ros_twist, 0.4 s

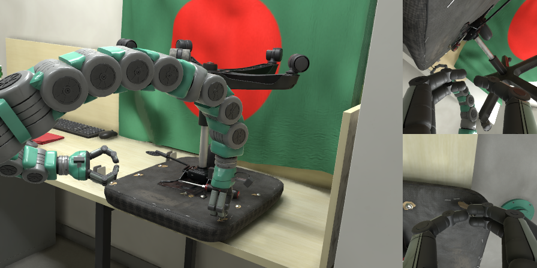R 656 -586 79, 1 0 -100, -100 1 -1, 0, tips 0 -11 129, 12 4 127, -12 6 127. L 680 -235 153, 58 -82 1, 58 42 70, 11, tips 0 15 130, 12 -13 131, -12 -14 131. Camera -406 -931 591, 90 36 -25, 39 -92 7

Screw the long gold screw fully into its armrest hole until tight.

right_twist: {linear: {x: 0.000, y: 0.001, z: 0.000}, angular: {x: 0.00, y: 0.00, z: 0.00}}
right_gripper: {position: 0.018}
right_thumb: {thumb_x: 0.000, thumb_y: -0.003, thumb_z: 0.000}
right_index: {index_x: 0.000, index_y: 0.010, index_z: 0.001}
right_middle: {middle_x: 0.000, middle_y: 0.013, middle_z: 0.001}
left_twist: {linear: {x: 0.000, y: 0.001, z: 0.000}, angular: {x: 0.00, y: 0.00, z: 0.00}}
left_gripper: {position: 0.011}
left_thumb: {thumb_x: 0.000, thumb_y: 0.000, thumb_z: 0.000}
left_index: {index_x: 0.000, index_y: 0.000, index_z: 0.000}
left_middle: {middle_x: 0.000, middle_y: 0.000, middle_z: 0.000}
